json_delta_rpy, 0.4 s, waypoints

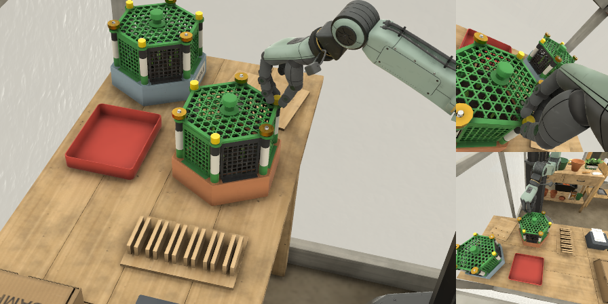R 263 -425 184, 4 -6 -100, 22 -97 7, 6, tips 19 41 148, 31 65 149, 8 68 147, -13 52 67. Camera 1018 432 1038, -44 -60 -67, -82 57 3

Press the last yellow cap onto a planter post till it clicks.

{"arm": {"position": {"x": 0.1, "y": 0.3, "z": -0.3}, "rotation": {"roll": 0.9, "pitch": 0.5, "yaw": 0.0}, "grip": 0.00, "thumb": {"thumb_x": 3.1, "thumb_y": 26.3, "thumb_z": -10.0}, "index": {"index_x": -2.9, "index_y": -11.6, "index_z": -4.6}, "middle": {"middle_x": -0.8, "middle_y": -9.5, "middle_z": -3.8}, "ring": {"ring_x": 0.0, "ring_y": 0.0, "ring_z": -0.1}}}
